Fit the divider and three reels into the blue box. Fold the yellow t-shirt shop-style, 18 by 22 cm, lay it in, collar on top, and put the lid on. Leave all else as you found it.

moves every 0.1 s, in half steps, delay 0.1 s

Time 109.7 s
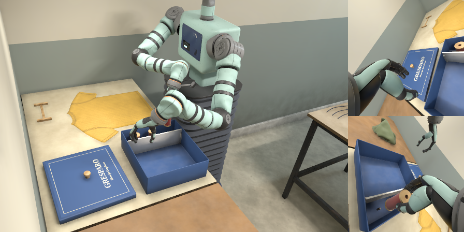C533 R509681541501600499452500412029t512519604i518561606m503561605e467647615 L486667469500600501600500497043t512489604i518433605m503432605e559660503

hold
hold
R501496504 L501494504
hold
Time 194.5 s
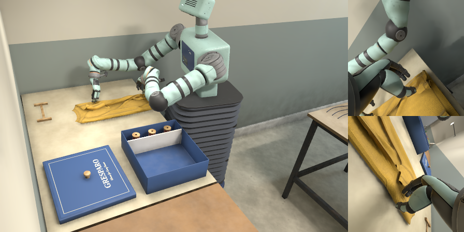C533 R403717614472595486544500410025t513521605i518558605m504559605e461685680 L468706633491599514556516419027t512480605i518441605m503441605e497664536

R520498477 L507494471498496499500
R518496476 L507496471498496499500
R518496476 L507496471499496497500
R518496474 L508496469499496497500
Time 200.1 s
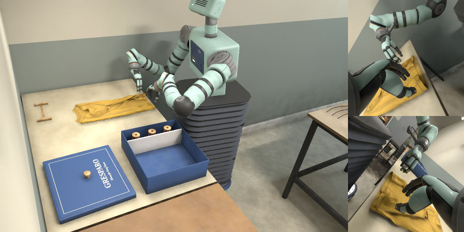C533 R462708640505598479531479407030t513518605i518561605m504560605e504706701 L486707613493599507568510427029t512481605i518439605m503440605e524660522

R516500517e509502511
Re497498503
R502498501
hold
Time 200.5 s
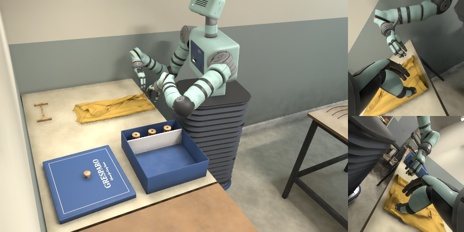C533 R467709647506598480530479407030t513518605i518561605m504560605e510707705 L485707613493599507568510427029t512481605i518439605m503440605e524660522

hold
hold
hold
hold
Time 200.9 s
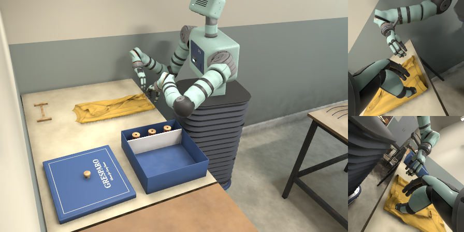C533 R467709647506598480530479407030t513518605i518561605m504560605e510707705 L486707613493599507568510427029t512481605i518439605m503440605e524660522

R503502499502500501500 L502504501
R504508501 L502510501500502500500
R504512501502500501500 L503514503500504500500
R502514501 L503516503500504500500
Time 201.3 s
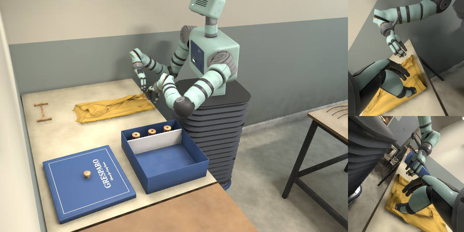C533 R468710647506598481530480407030t513518605i518561605m504560605e511707705 L486709613493599507567510427029t512481605i518439605m503440605e524661522

R502516501502500501500 L501520503500504500500
R502518501504500501500 L501522503500504500500
R502520501e512508483 L503522503498504499500
R502518501504500501500 L504522501498504499500
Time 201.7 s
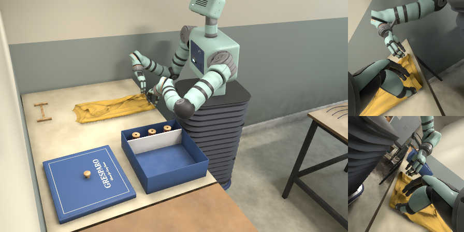C533 R468715647506598483531482407030t513518605i518561605m504560605e513708704 L486715614493600507565510424029t512481605i518439605m503440605e525664523

R503516499 L502520501500504500500
R502516501e506500500 L501516503500504500500
R502514501501500503500e502498507 L501514503500504500500
R502508501e500498506 L501512503
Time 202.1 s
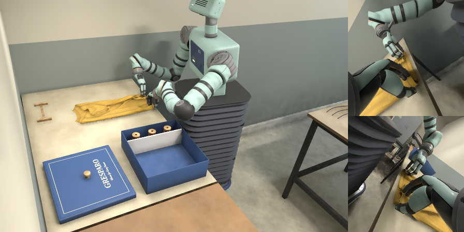C533 R468719647506599484531483406030t513518605i518561605m504560605e515709702 L486719614494600507563509423029t512481605i518439605m503440605e525666524

R502502501502500501500
L502500501
R500498500
hold
